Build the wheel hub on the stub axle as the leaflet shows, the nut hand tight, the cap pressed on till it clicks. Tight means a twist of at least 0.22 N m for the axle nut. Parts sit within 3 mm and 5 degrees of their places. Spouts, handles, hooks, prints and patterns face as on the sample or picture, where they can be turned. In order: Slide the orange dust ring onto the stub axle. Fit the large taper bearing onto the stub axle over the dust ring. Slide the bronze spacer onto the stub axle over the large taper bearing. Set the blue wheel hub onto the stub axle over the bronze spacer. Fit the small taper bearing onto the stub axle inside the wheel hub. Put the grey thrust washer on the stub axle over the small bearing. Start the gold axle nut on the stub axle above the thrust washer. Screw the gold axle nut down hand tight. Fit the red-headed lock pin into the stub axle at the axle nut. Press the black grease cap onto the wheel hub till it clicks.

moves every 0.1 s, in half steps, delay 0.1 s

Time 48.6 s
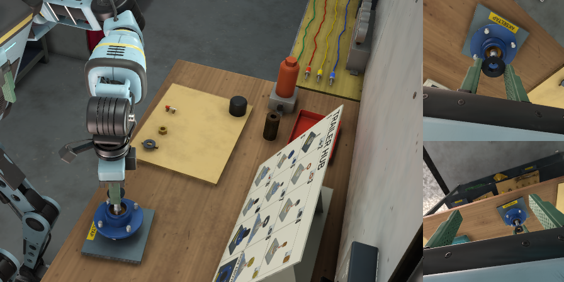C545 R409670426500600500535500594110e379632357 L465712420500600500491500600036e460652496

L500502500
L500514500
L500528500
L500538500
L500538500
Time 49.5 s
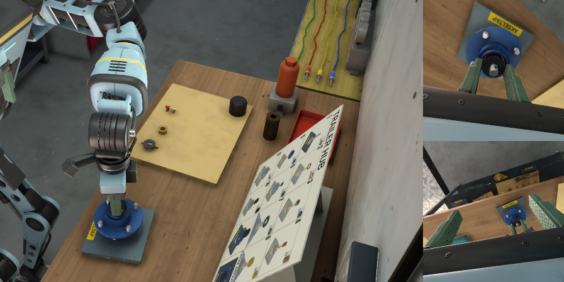C545 R409670426500600500535500594110e379632357 L465723420500600500491500600036e462657496

L500510500
L500506500500500500516
hold
hold
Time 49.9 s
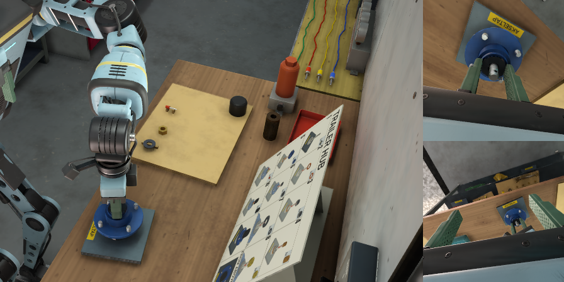C545 R409670426500600500535500594110e379632357 L465725420500600500491500600049e462658496

hold
hold
hold
L499480502e498482504
L501460507e500472509
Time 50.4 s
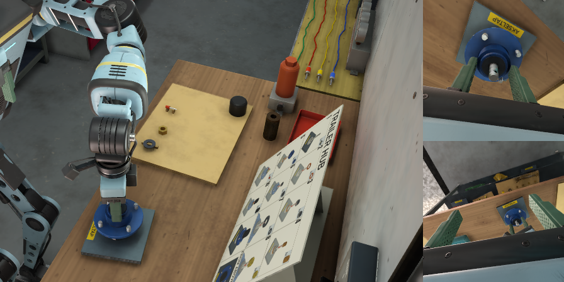C545 R409670426500600500535500594110e379632357 L465723420500600500491500600052e462657496

L505454534e513464540
L510460568500500500497
L516488593
L517516605
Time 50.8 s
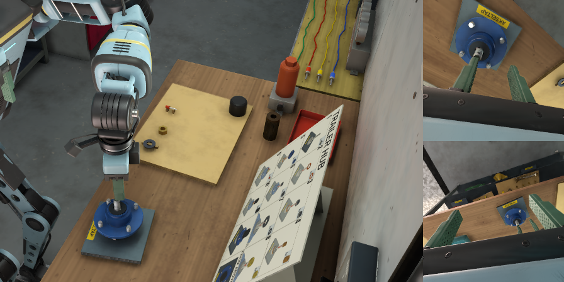C545 R409670426500600500535500594110e379632357 L467716432500600500491500600049e467651509

L518528607e534498602
L516530606e525496602
L516530606e518500601
L515532608e514508601
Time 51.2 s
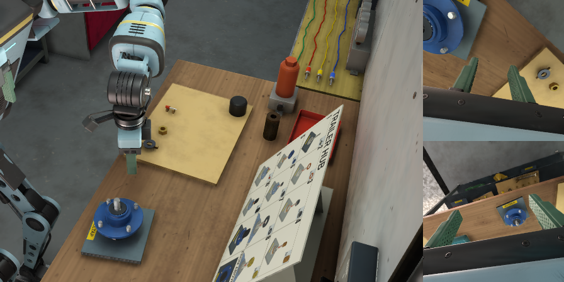C545 R409669426500600500535500594110e379632357 L471722455500600500491500600049e473650531

L516532606e507512602
L516532606e501512599
L517534600e495514594
L515536590500500500497e491518580
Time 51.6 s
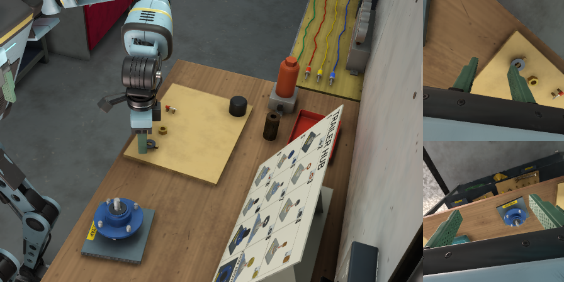C545 R409670426500600500535500594110e379633357 L475731481500600500491500600047e473653553

L510532565
L505530538
L501518516
hold
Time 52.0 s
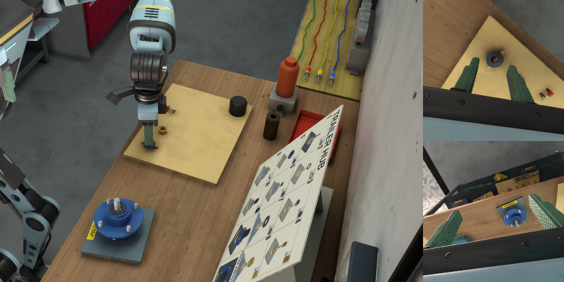C545 R409670426500600500535500594110e379632357 L476736488500600499491501600046e472656562

L501500498
hold
hold
hold
L502514501
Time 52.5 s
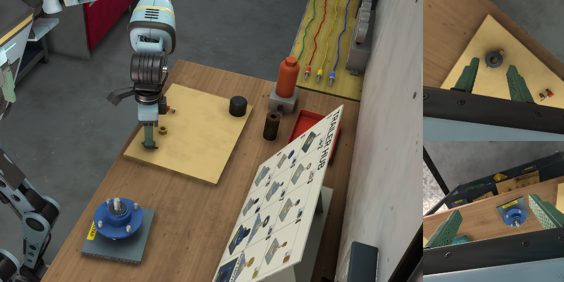C545 R409670426500600500535500594110e379632357 L476736488500600500491500600046e472656561

L502528501
L499532502
L500528500
L500520500
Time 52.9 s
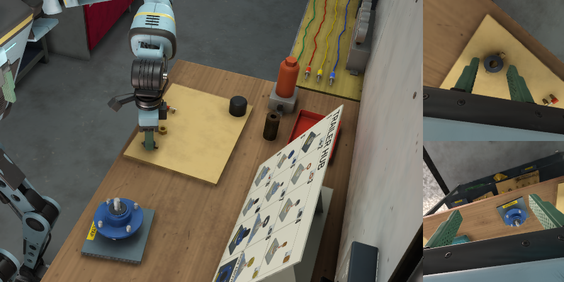C545 R409670426500600500535500594110e379632357 L476742488500600500491500600046e473660561

L500510500
L500502500
hold
L500500500500500500478
hold
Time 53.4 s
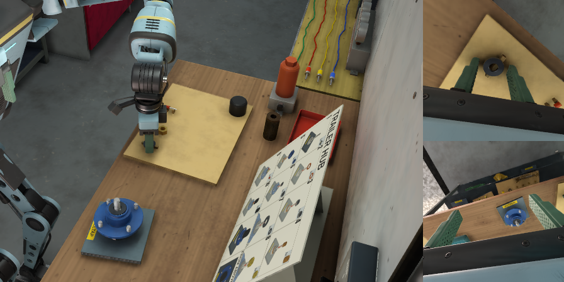C545 R409670426500600500535500594110e379632357 L476743488500600500491500600041e473660560

hold
hold
hold
hold
L500484500500500500504
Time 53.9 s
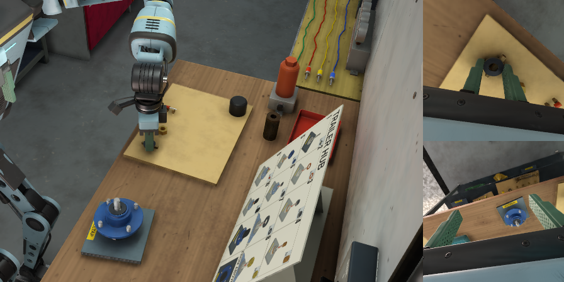C545 R409670426500600500535500594110e379632357 L476743488500600500491500600031e473660560

L498466495500498500500
L496450473500494500500e500472478
L491444446502492501500e505468451
L489446425502492501500e507470429
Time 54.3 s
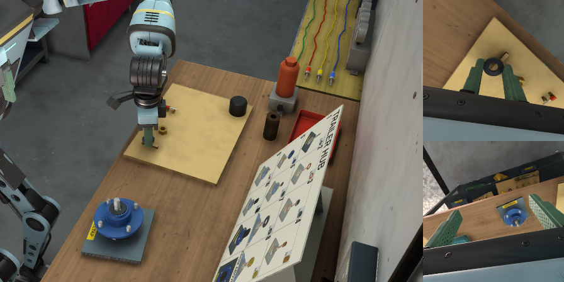C545 R409670426500600500535500594110e379632357 L475733482500600500487500599031e473655556

L487454411500494500500e505474420
L487460406498494499500e501480413
L485462405498492499500e497482413
L485464405500490500500
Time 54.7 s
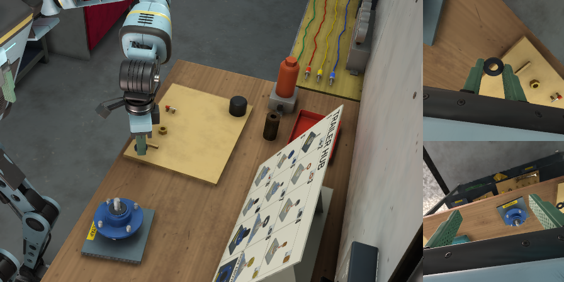C545 R409670426500600500535500594110e379632357 L472724463500600500482500598031e473651538

L485462405500492500500
L485462405500492500500
L487464406498492499500
L485464405498492499500e471490411
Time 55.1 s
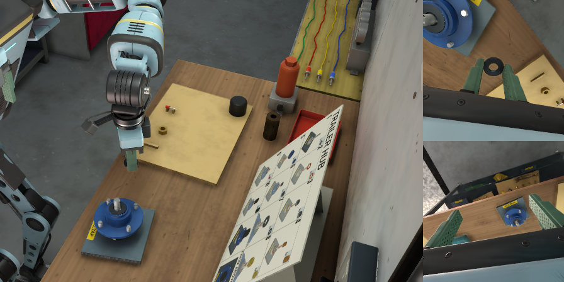C545 R409670426500600500535500594110e379632357 L469715440500600500475500597031e470649518

L485468405500492500500e465494410
L485480410500492500500e463504414
L487494419498492499500e465514422
L493510447498492499500e477514448
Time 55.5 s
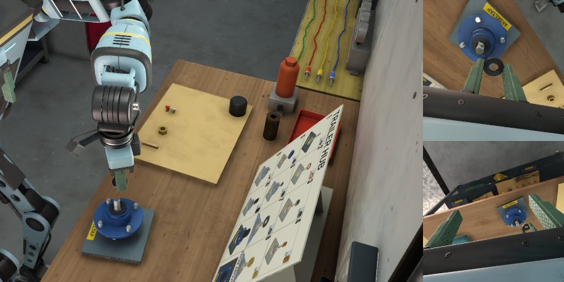C545 R409670426500600500535500594110e379632357 L465712423500600501470499595031e462650500

L497522474498494499500e488512474
L500516491
L500506500
hold
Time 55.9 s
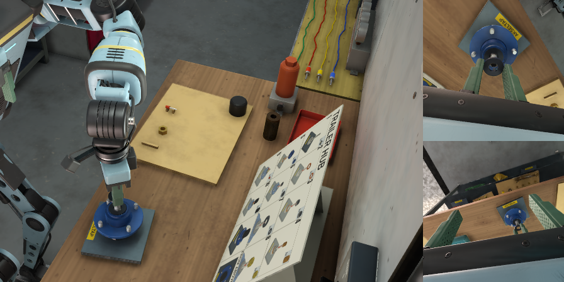C545 R409670426500600500535500594110e379632357 L465715420500600500467500595031e460651496

hold
L500508500
L500516500
L500518500
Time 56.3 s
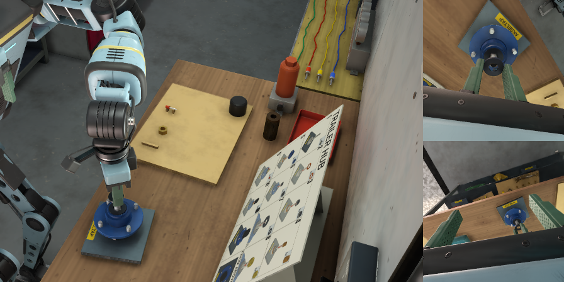C545 R409670426500600500535500594110e379632357 L465716420500600500467500595031e461652496

L500518500
L500522500
L500526500
L500526500
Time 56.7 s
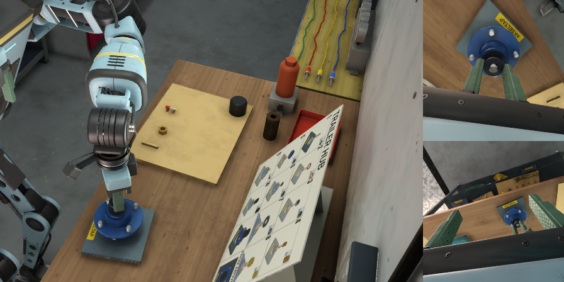C545 R409670426500600500535500594110e379632357 L465721420500600500467500595031e461655496

L500522500
L500514500
L500506500500500500516
hold
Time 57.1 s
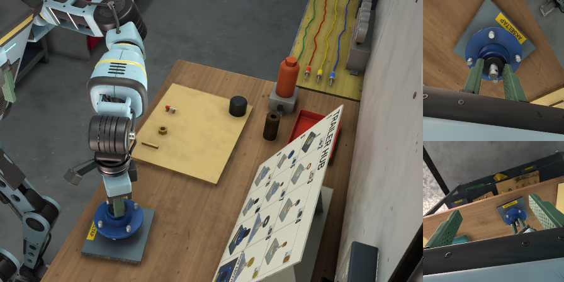C545 R409670426500600500535500594110e379632357 L465724420500600500467500595041e462657496

hold
hold
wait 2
L500482500
L502466505500498500500
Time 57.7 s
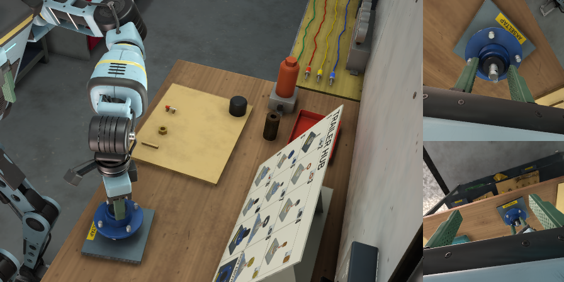C545 R409670426500600500535500594110e379632357 L465724420500600500467500595047e461656496

L506454528500494500500
L512456555500492500497e522460554
L519476581500492500500e528464577
L521504596502494501500e532478588
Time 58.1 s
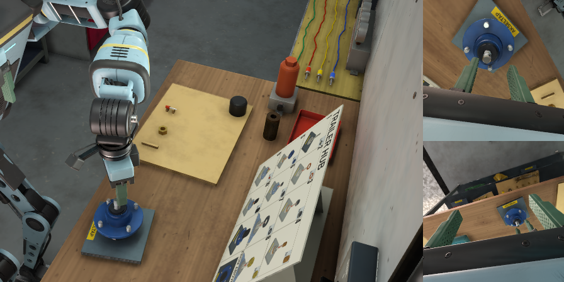C545 R409669426500600500535500594110e379632357 L467715428501600499464501593044e466649507

L521520600502494501500
L521520600500494500500
L521522600500494500500
L521526600502494501500
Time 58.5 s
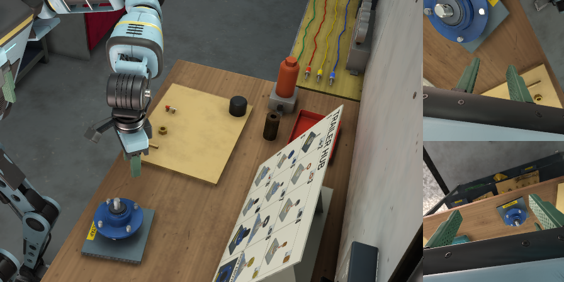C545 R409670426500600500535500594110e379632357 L472718449501600500459501591044e472648528

L522526598502494501500e509502594
L522524598502494501497e503504591
L521522600502494501500e499508591
L521526600500494500500e493512593
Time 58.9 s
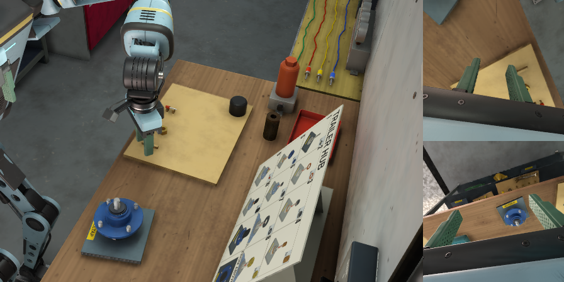C545 R409670426500600500535500594110e379632357 L477724471500600500455500589041e473650548

L522522598500494500500e488512590
L521526600502494501500e484520588
L520526593e480518584
L517532582500496500497e480522571
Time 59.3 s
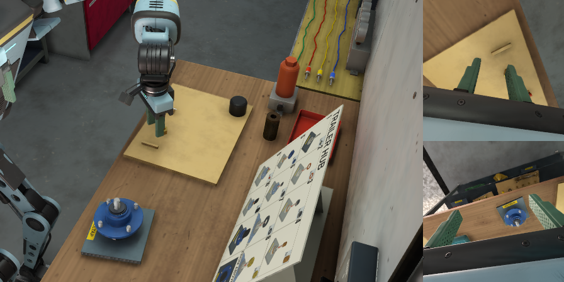C545 R409669426500600500535500594110e379632357 L482729492500600500451500587041e470653568

L512530555500494500497e486516546
L506526532
L504514513502498501500
hold
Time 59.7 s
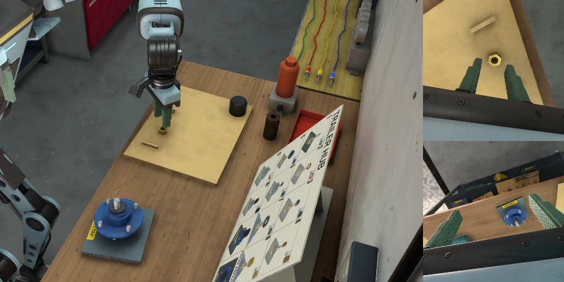C545 R409670426500600500535500594110e379632357 L484735503500600500449500586038e468656575

L500500500
hold
hold
hold
L501516498
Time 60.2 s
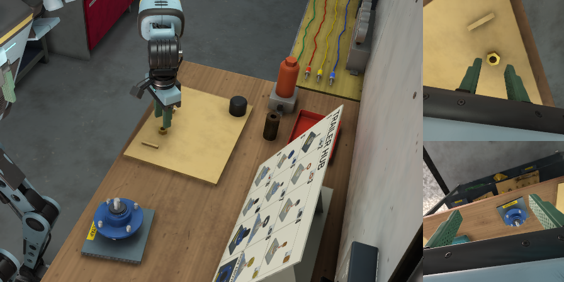C545 R409670426500600500535500594110e379632357 L484735503500600500448500586038e468656574

L501534498
L500540500
L500534500
L502522501
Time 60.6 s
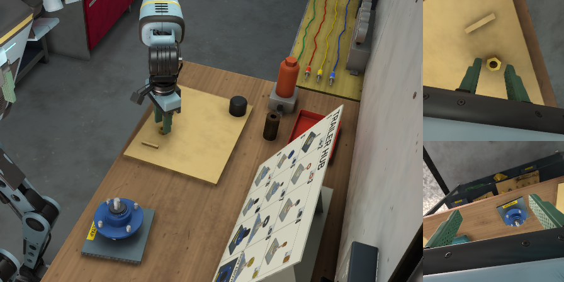C545 R409670426500600500535500594110e379632357 L484742503499600500449499586038e469660573

L500510500
hold
L500500500
L500500500500500500478
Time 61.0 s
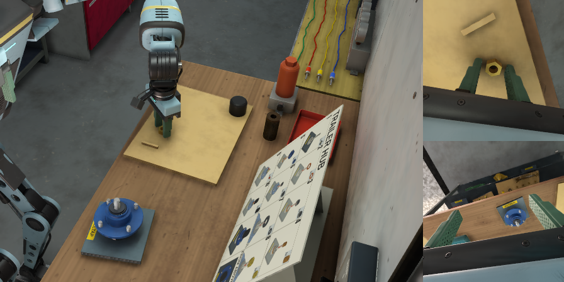C545 R409670426500600500535500594110e379632357 L484744503500600500448500586038e469660573

hold
hold
hold
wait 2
L500484500500498500500
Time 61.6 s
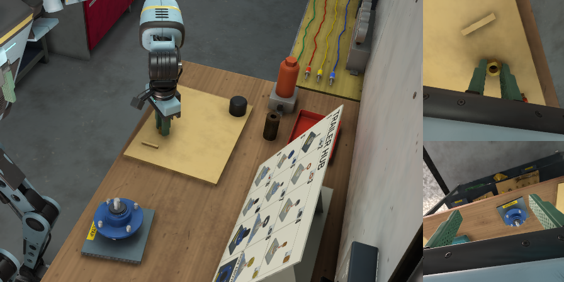C545 R409670426500600500535500594110e379632357 L484744503500600500448500586023e469660573

L499466493500494500500
L494450468500490500500e505472478
L487446442500486500500e514466455
L482452419500486500500e516468432
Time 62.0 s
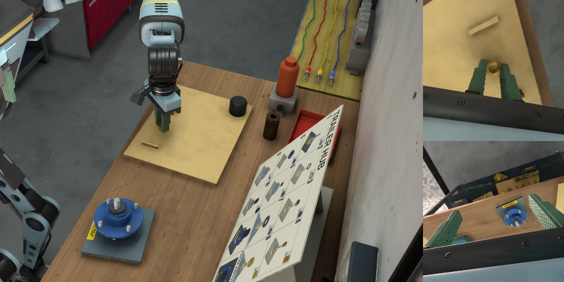C545 R409669426500600500535500594110e379632357 L483735496500600500443500582023e470655569

L480462407500486500500e517472421
L478468402500486500500e516478412
L478468402498486499500e510480409
L479468400498486499500
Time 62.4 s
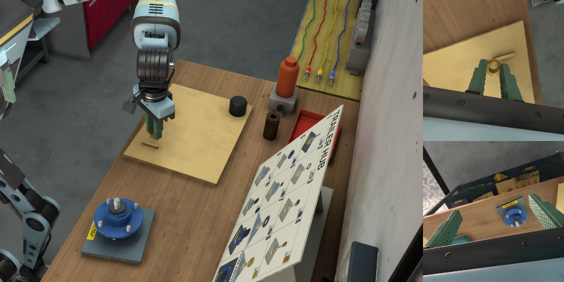C545 R409670426500600500535500594110e379632357 L479728479500600501435499576023e473650550

L479470400498486499500
L478472402500486500500
L480470402500484500500
L480470402500484500500e482486410
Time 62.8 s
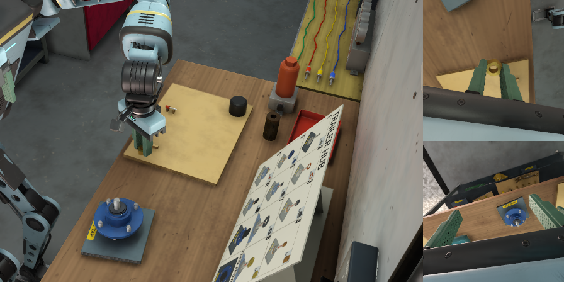C545 R409670426500600500535500594110e379632357 L473720455500600501426500567023e472648530

L478472402498486499500e477488408
L478470402498488499500e473494408
L477472403500488500500e467500410
L480478407500488500500e464506412
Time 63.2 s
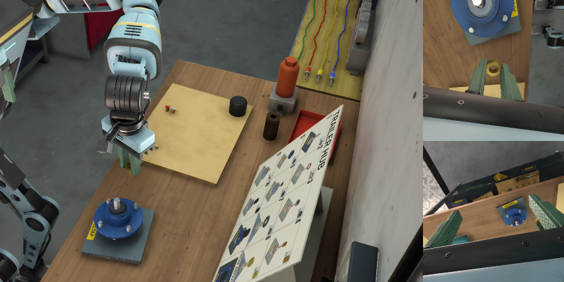C545 R409670426500600500535500594110e379632357 L468714434500600501420499560023e466647509

L482484415498486499500e463508418
L488498440498486499500
L492510467498490499500
L497508487498494499500
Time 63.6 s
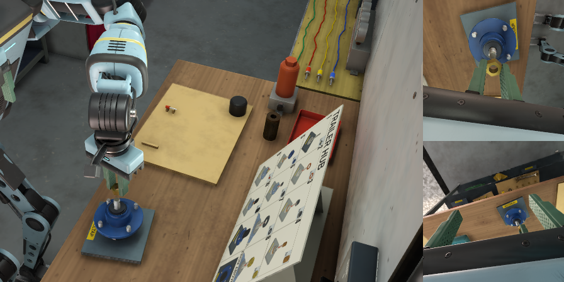C545 R409670426500600500535500594110e379632357 L465713420500600500415500552023e460649497

L500502496500498500500
L500500500
hold
hold
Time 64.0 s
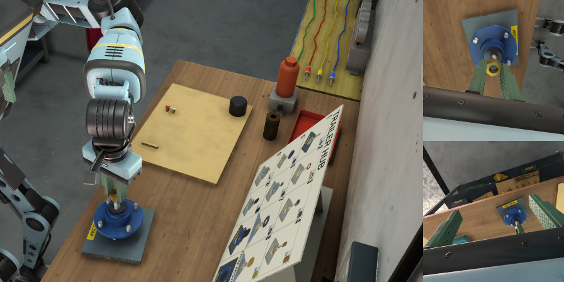C545 R409670426500600500535500594110e379632357 L465714419500600500414500551023e460649496

L502504501
L502510501
L500512500
L500512500
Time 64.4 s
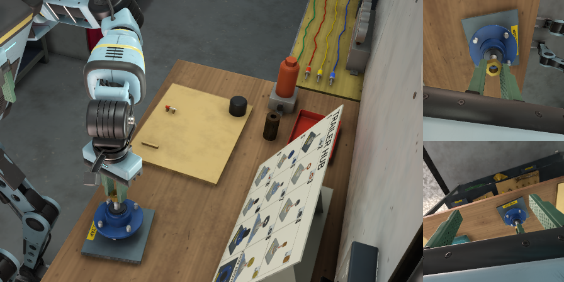C545 R409670426500600500535500594110e379632357 L465715420500600500414500551023e460650496

L500510500
L500510500
L500510500
L500512500
